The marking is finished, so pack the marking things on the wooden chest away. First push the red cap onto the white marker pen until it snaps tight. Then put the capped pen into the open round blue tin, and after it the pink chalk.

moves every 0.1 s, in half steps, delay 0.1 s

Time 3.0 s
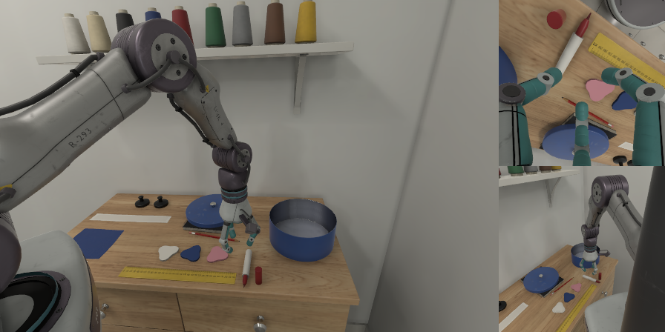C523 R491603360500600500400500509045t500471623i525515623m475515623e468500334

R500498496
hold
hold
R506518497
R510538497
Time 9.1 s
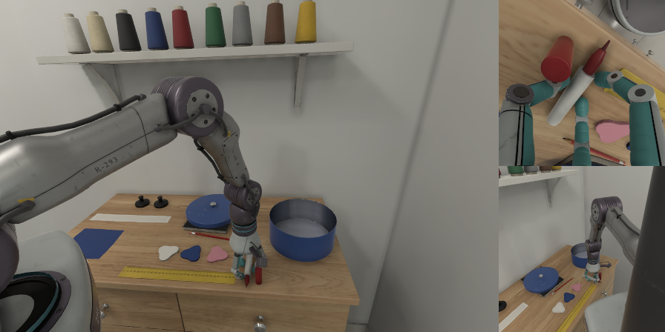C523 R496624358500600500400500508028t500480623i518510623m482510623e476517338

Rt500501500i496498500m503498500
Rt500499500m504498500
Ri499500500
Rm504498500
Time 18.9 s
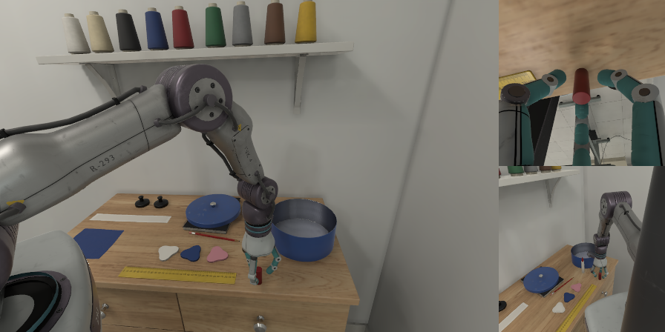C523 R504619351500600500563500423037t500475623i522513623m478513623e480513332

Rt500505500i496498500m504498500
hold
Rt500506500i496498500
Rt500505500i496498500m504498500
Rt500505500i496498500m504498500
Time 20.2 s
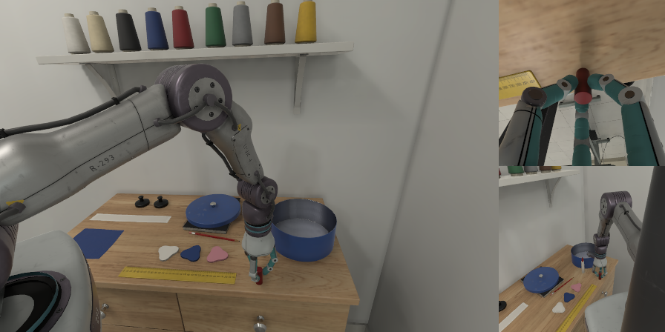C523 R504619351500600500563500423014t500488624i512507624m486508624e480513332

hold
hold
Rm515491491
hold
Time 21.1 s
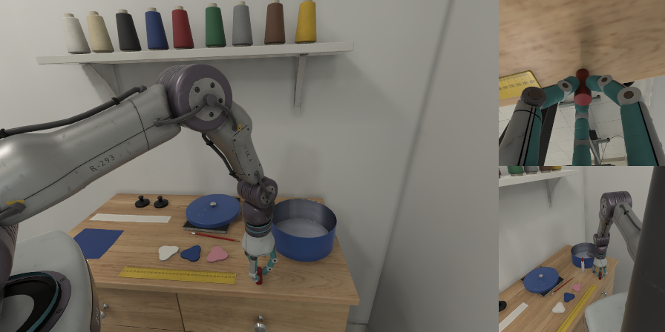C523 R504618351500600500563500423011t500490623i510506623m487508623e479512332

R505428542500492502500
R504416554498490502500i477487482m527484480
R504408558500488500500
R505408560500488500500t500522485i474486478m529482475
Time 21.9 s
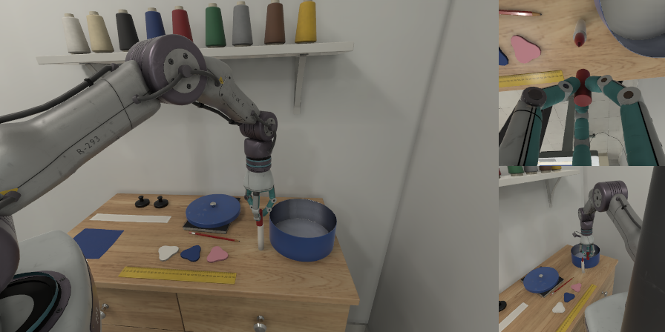C523 R506587374500600499574500432010t500491622i509505622m487508623e470506337

R503496526t499526481i469484471m534480467
Rt499522486i474487479m530482475
Rt499519488i477488482m527484479
Rt499519488i477489482m527483479
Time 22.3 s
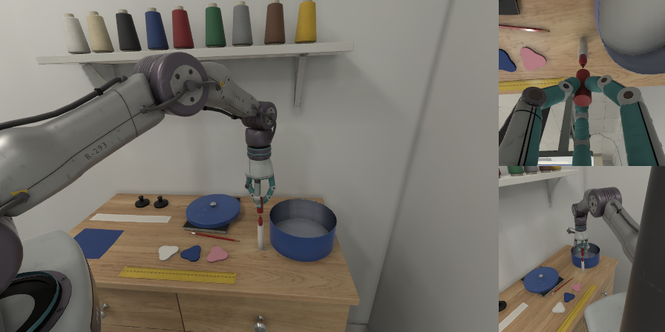C523 R506586379500600500576500435010t500491622i509505622m487508623e470509339

R500500498t499519488i476489482m527483479
R502508502498500502500t499519488i476489482
R503520506494500505500t499519488i476489482
R502528504t499519488i476489482m527483478
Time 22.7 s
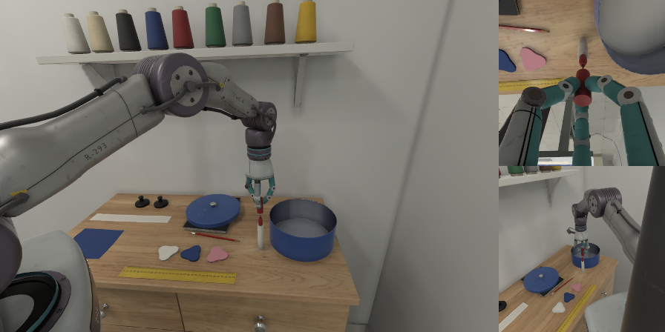C523 R506587379499600499576500435010t500491622i510506622m487508623e471510339

R500530500498500502500t499519488i476489482m527483478
R500530496t499519488i476489482m527483478
R500530496t499519488i476489482m527483478
R500526496t499519488i476489482m527483478
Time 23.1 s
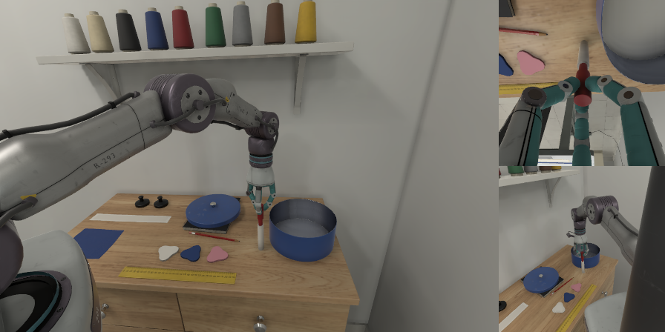C523 R507593380497600497576500435010t500491622i510506622m487508623e472516341

R500520496t499519488i476489482m527483478
R500518496t499519488i476489482m527483478
R500516498t499519488i476490482m527483478
R500514498t499521486i473488479m529482475
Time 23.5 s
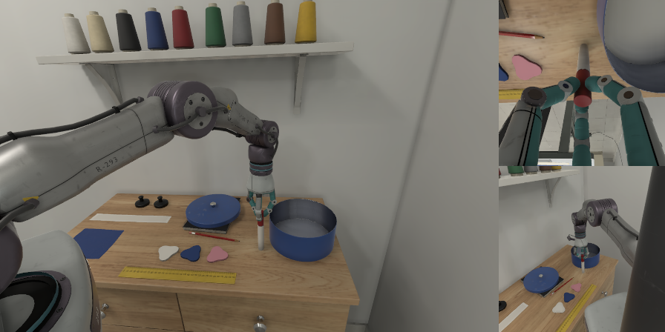C523 R507597380498600497576500435010t500491622i510506622m487508622e473518342

R500510498t499524483i471486475m532480470
R500502498t499526481i469485472m534479467
R500492498t499526481i469485472m534479466
R502484498t499526481i469485472m533479467
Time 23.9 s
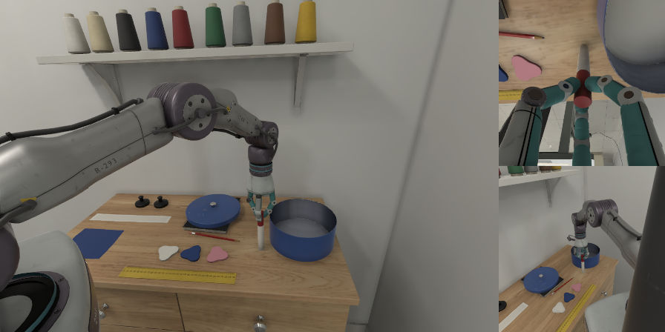C523 R506597380498600497576500435010t500491622i509505621m487508622e473519342

R502478498t499524484i471486476m531480471
R500484496t499518489i477490484m526483480
R498492496t499518489i477490484m527483479
Rt499519489i476490484m527483478
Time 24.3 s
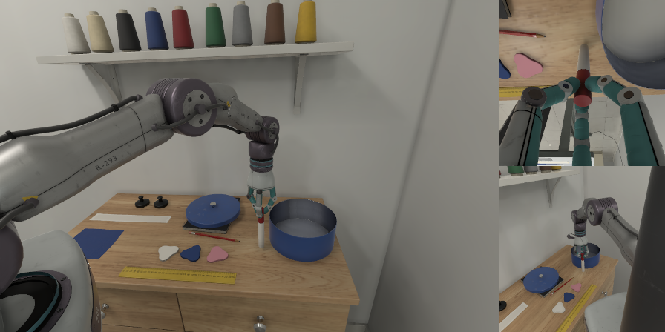C523 R507595380497600497576500435010t500491622i510506622m487508622e472517341

Rt499519488i476490483m527482477
Rt499519488i476490483m527482477
R500504496t499519488i476490483m527482477
R500508496t499519488i476490483m527482477
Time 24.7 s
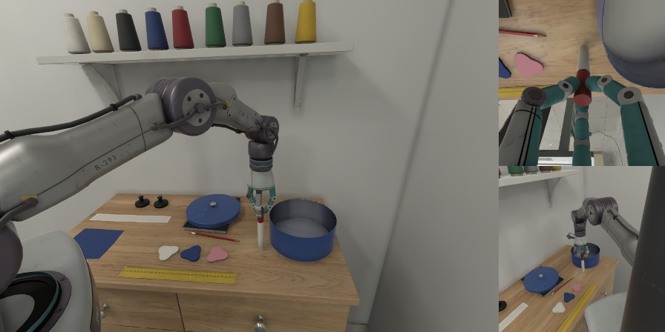C523 R507595380497600497576500435011t500490623i510506622m487507622e472517341

R500512496t499519488i476491483m527482477
R498512496t499515491i482492488m522486484
Rt500505498i493497497m508495496
Rt500499500i501500500m499500500
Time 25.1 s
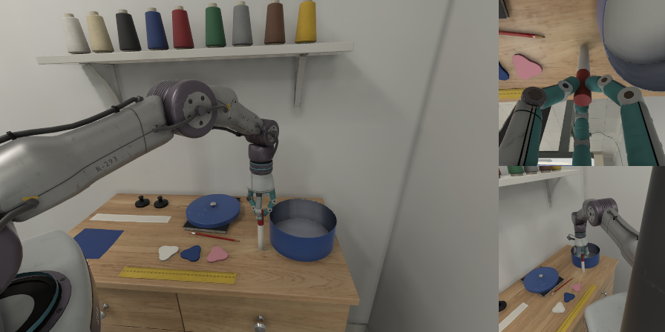C523 R506597380497600497576500435011t500490623i510506622m487508623e473518342

Rt500497500i502501500m497501500
Rt500495500i504502500m496502500
Rt500486500i511506500m490506500
hold
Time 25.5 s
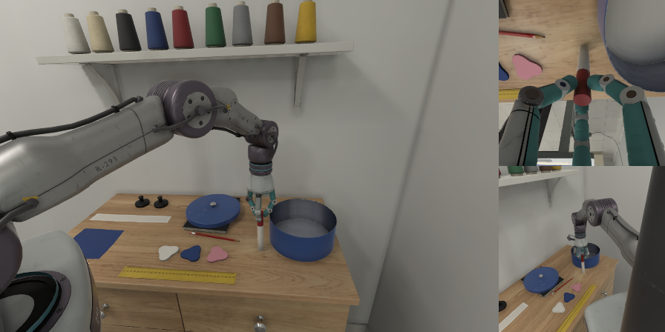C523 R506597380497600497576500435017t500487623i512507622m484509623e473518342

Rt500492500i507504500m496502500
hold
Ri501500501
hold
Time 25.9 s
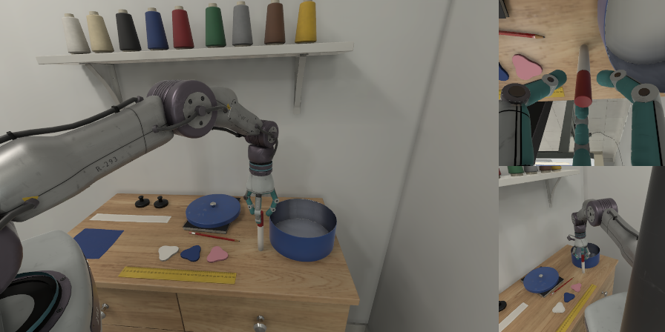C523 R506597380497600497576500435036t500475623i521512623m477513623e473518342

hold
hold
hold
R501498494507500493500t500494500i505503500m495503500
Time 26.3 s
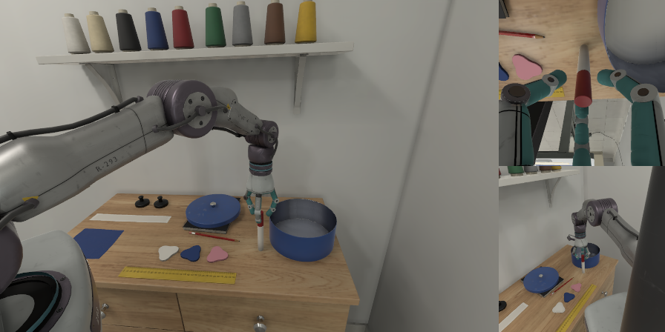C523 R506597380497600497576500435036t500475623i521512624m478513623e473518342

R503498492517500486500
R505498487524502479500
R504498485528502477500m498501500
R501502488531502474500
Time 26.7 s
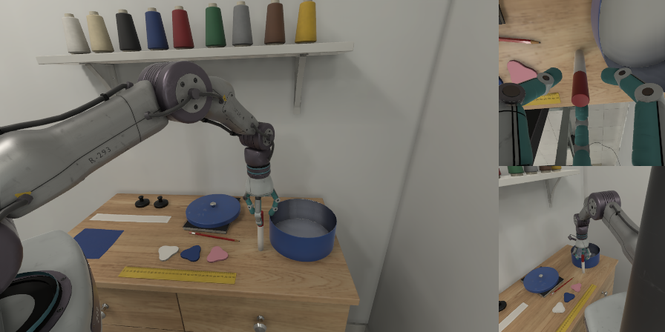C523 R507597379506600507575500434046t500470623i526515624m474515623e471510339

R499508490531502472500
R497512492533500472500
R497514492531500472500
R497514494531500472500
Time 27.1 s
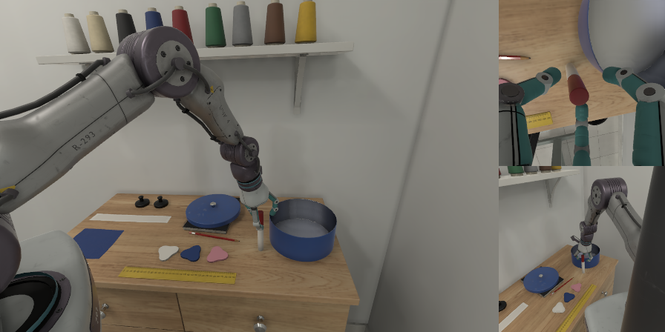C523 R507599378527591530575500433048t500470623i526515624m474515623e468501335

R497516494531500472500
R497516494533500472500
R499514494533500470500
R499514494533500470500
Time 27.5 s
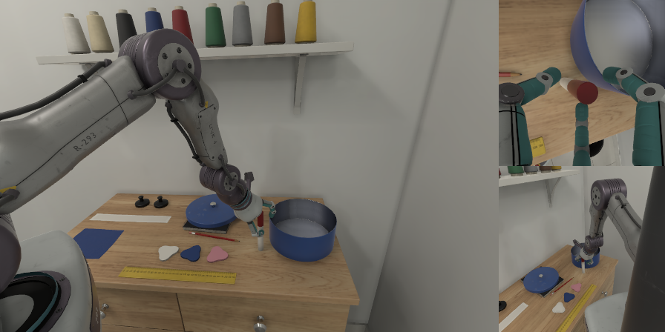C523 R507602378543576548574500433048t500470623i526515624m474515623e470505337

R499514494531500472500
R500514496531500472500
R500514496533500472500
R500516496533500470500
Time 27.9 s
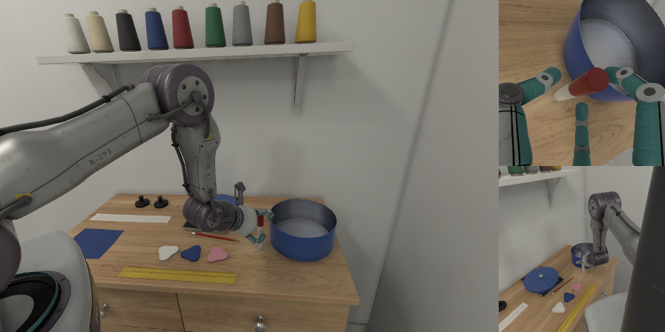C523 R507604377556554563575500433048t500470623i526515624m474515623e474519341

R500516496533500470500
R500514496533500472500
R499514494533500472500
R499514494531500472500
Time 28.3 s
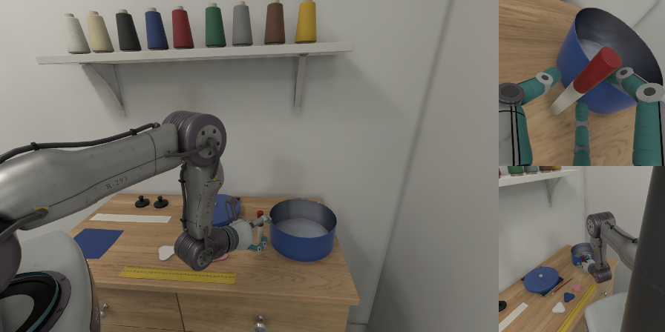C523 R507607377564527572574500433048t500470623i526515624m474515623e476538343

R500514496527500475500
R500510496522500481500
R500506496517500486500
R500504496
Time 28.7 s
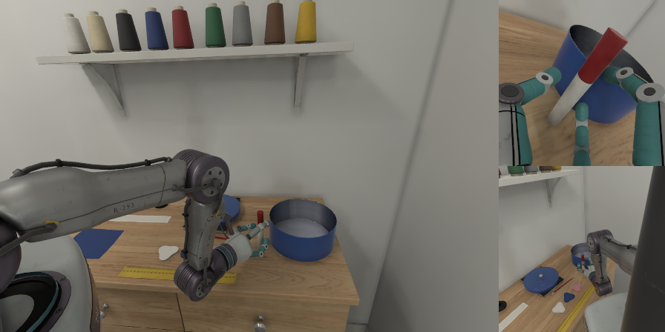C523 R507609377567505574574500433048t500470623i526515624m474515623e475550343

hold
R500498498
hold
hold
R499496494
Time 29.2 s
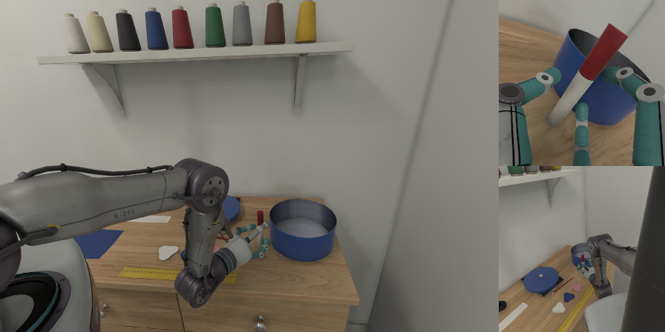C523 R506610377567500575575500433048t500470623i526515624m474515623e475553342

R497496492t500505500i495497500m504498500
hold
R500498496t500505500i495497500m504498500
Rt500505500i495497500m504498500
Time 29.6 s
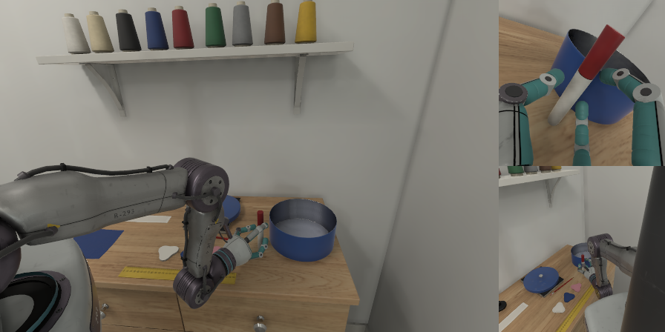C523 R506609376567500574574500433039t500474623i522513624m477513623e475553342

Rt500505500i495497500m504498500
Rt500505500i495497500m504498500
Rt500505500i495497499m504498500
Rt500505500i495497499m504498500
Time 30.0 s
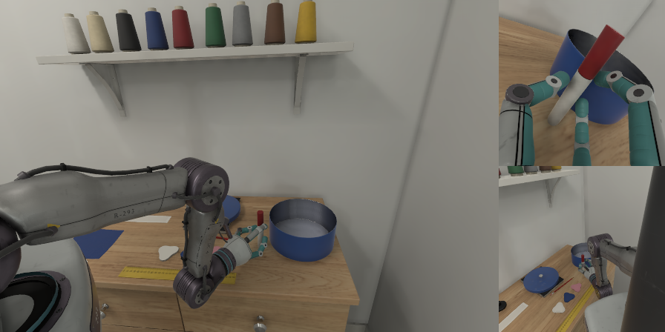C523 R506609376567500574574500433029t500479623i518510624m480511623e475553342

Rt500505500i495497500m504498500
Rt500499500i499500500m504498500
Rt500499499m504497500
Rm505497500
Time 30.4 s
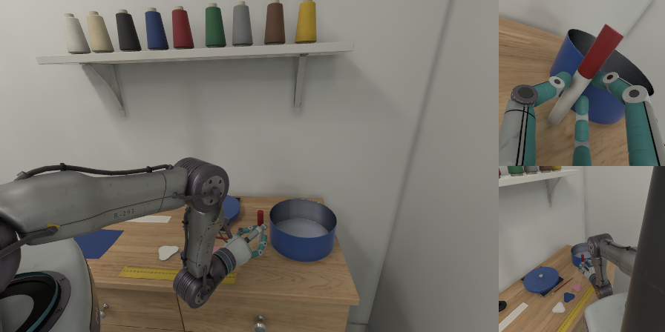C523 R506609376567500574574500433024t500480624i516509624m484509623e475553342

Rm505497500
Rm505497500
Rt500503499i496498498m503498498
Rt500507498i492495497m506496496
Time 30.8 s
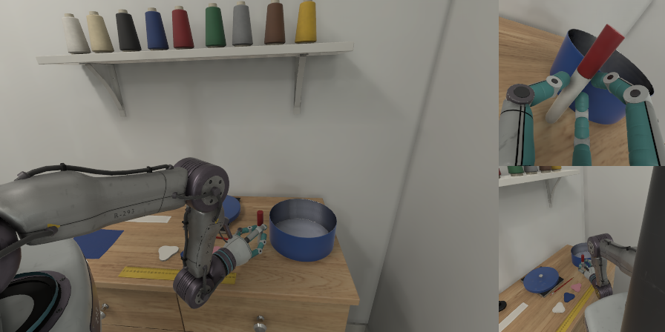C523 R506609376567500574574500433022t500479623i515509623m487507624e475553342

Rt500508497i490494496m508495495
Rt500508497i493496497m507496496
Rt500508497i496497498m506496497
Rm505496497
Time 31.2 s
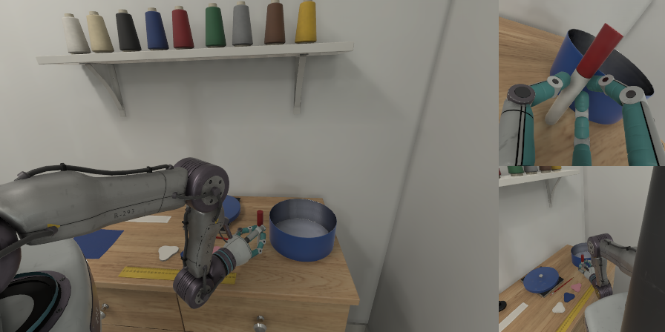C523 R506609376567500574574500433016t500480623i511506622m490506622e475553342

Ri497497498m504496497
R502498498500500502500i497497498m504496497
R502496496497500512500i497497498m504496498
R502494496495502527500i494497497m506496497
R502490498492502541500
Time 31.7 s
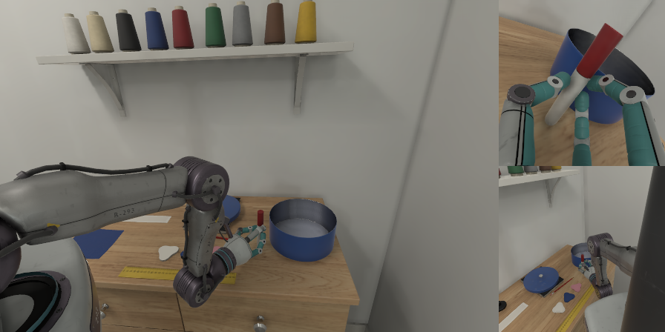C523 R506609376567503574574502433016t500480623i511506622m490506622e475551343

R504486498493506549500
R506478499494510555500
R510470501494514559500
R517464504497518561500
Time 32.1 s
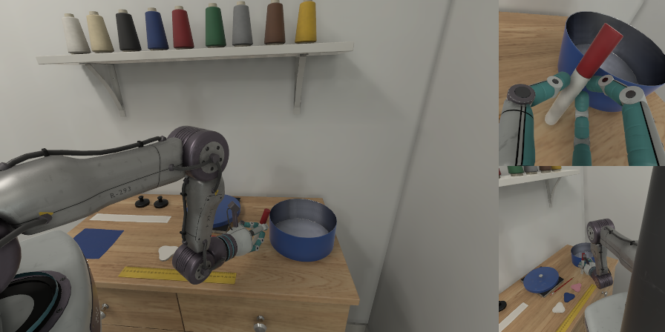C523 R507607376564528571568522430015t500480623i510506621m490506622e476535343

R523460508499524561500
R532456513501530562500
R542454518501538564500
R559460524503546566500
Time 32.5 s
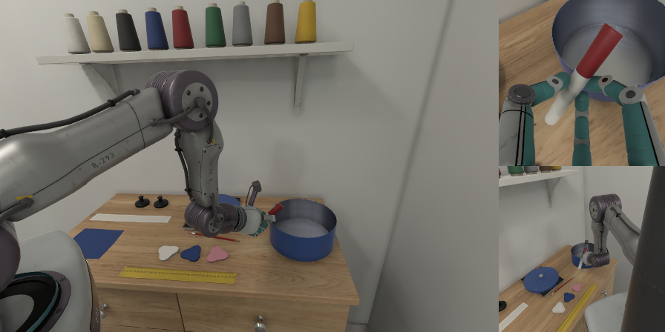C523 R511600378557555561540546421015t500480623i510506621m490506622e473512338

R576470530503554566500
R590488534505556560500
R594510536503554550500
R590530532502546538500
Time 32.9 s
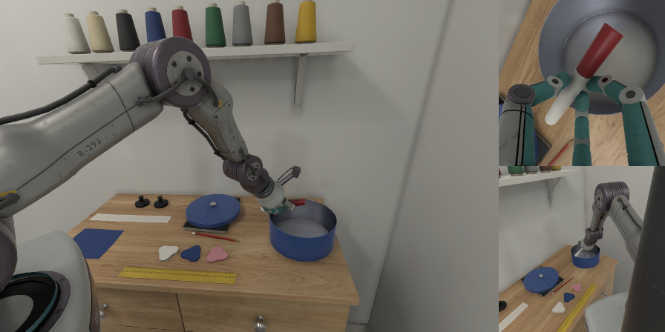C523 R526595385546577545487556418015t500480623i510506621m490506622e473506334

R579544526501536528500
R554548516502524516500
R531540507501512508500
R512524501
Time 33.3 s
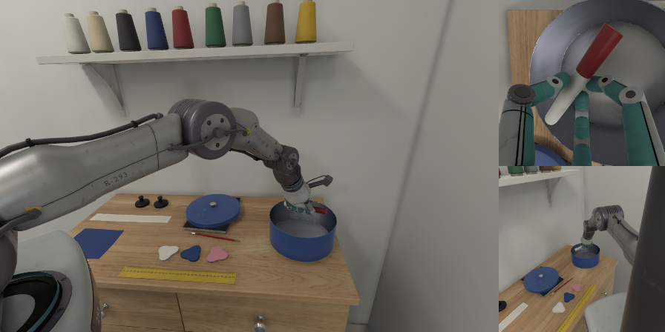C523 R541602391539585535454550427015t500480623i510506621m490506622e481527337

R504510498500502500500
hold
R500500496
hold
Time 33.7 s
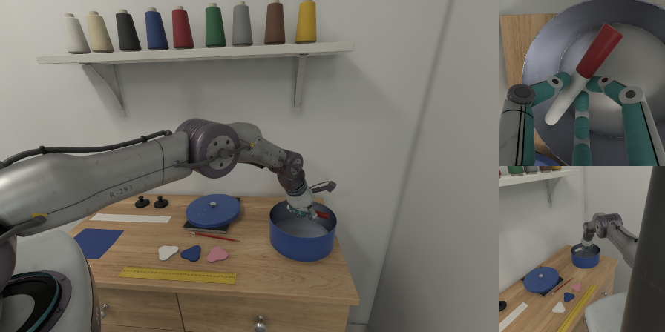C523 R543606391538586534452550428015t500480623i510506621m490506622e481533337

hold
R497518494500500500500
R497538492498500502500
R497548492
R497544492498500502500
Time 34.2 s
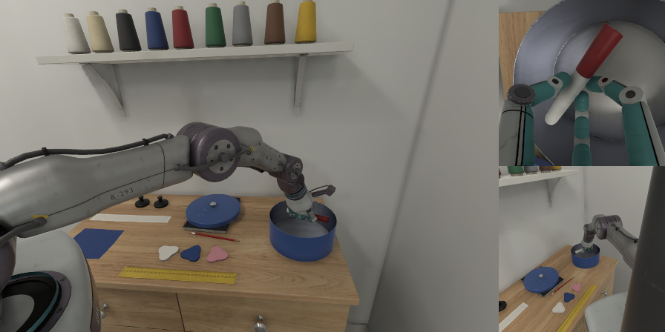C523 R543610391538586533452549428015t500480623i510506621m490506622e482536337

R499536494
R500528496
R500524496
R498522496t500508497
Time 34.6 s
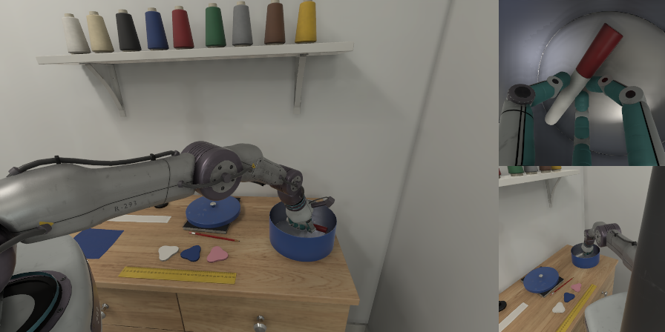C523 R543618390537587532451548427015t500480623i510506621m490506622e482544337

R500514496t500505498i499500499m502499498
Rt500500499i506503501m494503500
Rt500496500i511506502m489506502
R500498498500500500500t500496500i511506502m488507502
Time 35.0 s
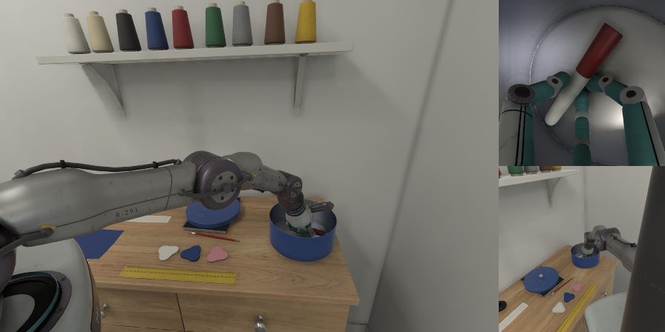C523 R542621390537587532451548427019t500479623i512507622m488507621e481548337

Rt500496500i509505501
Rt500498500i504502500m496502500
R498498496
hold
